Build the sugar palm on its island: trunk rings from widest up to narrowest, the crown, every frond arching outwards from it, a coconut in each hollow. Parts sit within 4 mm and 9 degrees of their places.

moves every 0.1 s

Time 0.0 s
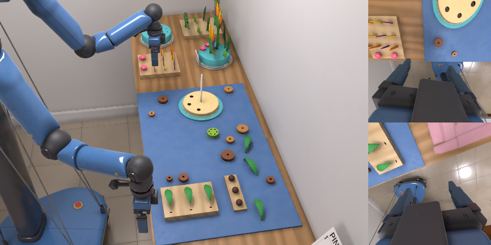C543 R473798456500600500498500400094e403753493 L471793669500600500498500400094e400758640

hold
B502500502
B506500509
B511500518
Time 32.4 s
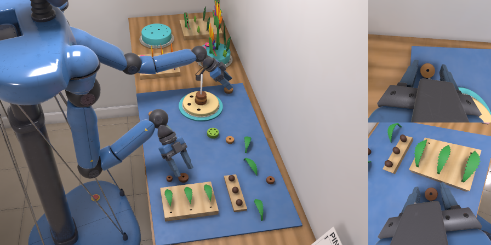C543 R504834534543574449423500436053e413824533 L560836677567574500500500400057e444790655

L501514500
L500515500
L500514500500501500496
L500511500
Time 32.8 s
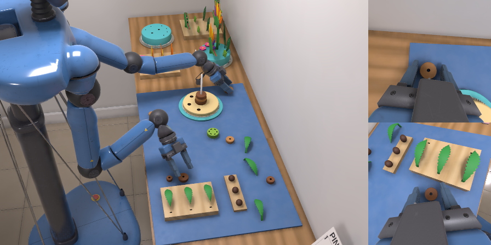C543 R504834534543574449423500436053e413824533 L560842677567574500500500400057e445788655

L500507500
L500504500
L500501500500500500496
hold
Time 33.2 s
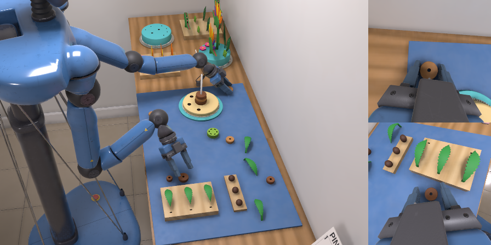C543 R504834534543574449423500436053e413824533 L560845677567574500499500400049e445788655

L499499500500500500496
hold
L500500500500500500496
hold
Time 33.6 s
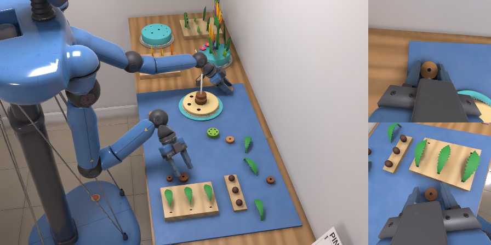C543 R504834534543574449423500436053e413824533 L560844677567574500499500400044e445788655

hold
L500494500
L499487499500499500496
L497476498
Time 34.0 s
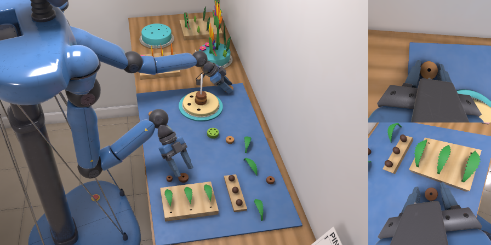C543 R504834534543574449423500436053e413824533 L560842677567574500500500400044e444789655

L495467496500499500500
L491457492500498500500
L485452487500496500500
L480451484500495500500
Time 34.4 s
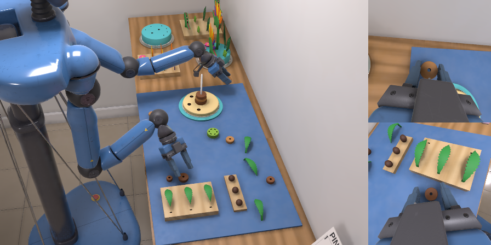C543 R504834534543574449423500436053e413824533 L556824674567574503504500400044e440794652

L477454481500496500500
L474456479499496500500
L472458477499495501500
L470461475500495501500
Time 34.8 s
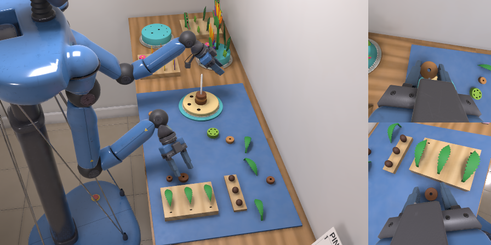C543 R504834534543574449423500436053e413824533 L546807666567574506510500400044e437799647

L468465473500496500500
L467472472500496500500
L467481472500497500500
L473491477500498500500
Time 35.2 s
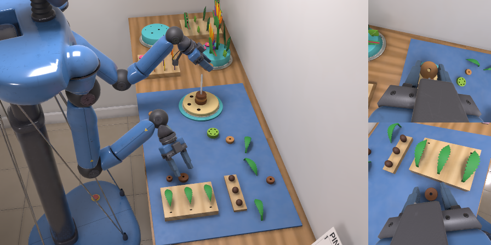C543 R504834534543574449423500436053e413824533 L530792653567574511517500401044e433803641

L481500484
L491502491
L497502497
hold
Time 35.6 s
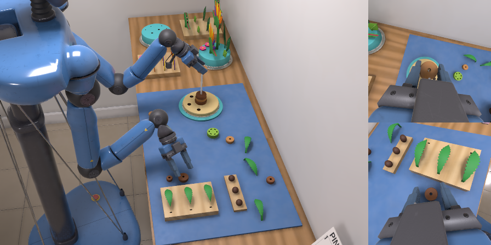C543 R504834534543574449423500436053e413824533 L525792648566574511517500402044e430806638

hold
hold
R500504500 L499502500
R500509501 L499505500
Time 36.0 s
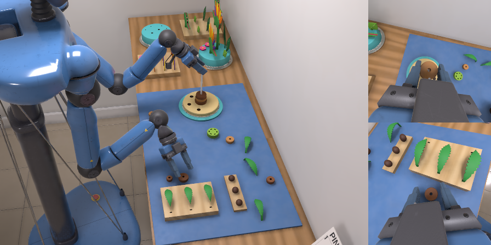C543 R504835534543574449423500436053e413824533 L525793648566574511517500402044e430806638

R500512501 L500508500
R500514501 L500509500
R500515500 L500508500
R500514500500500499496 L499508500
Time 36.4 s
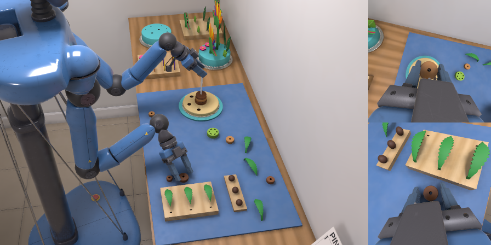C543 R504842535543574449423500436053e411824532 L525797649566574511517500401044e428808638

R500510500 L499509500
R500507500 L500511500
R500504500500499500496 L500515500
L500520500
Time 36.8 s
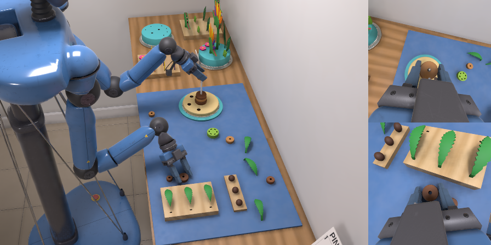C543 R505845535544574449424500435045e410824532 L525803649566574511517500401044e425810638

R500500500500500500496 L499526500
L499529500
R500499500500500500496 L499530500
L500528500
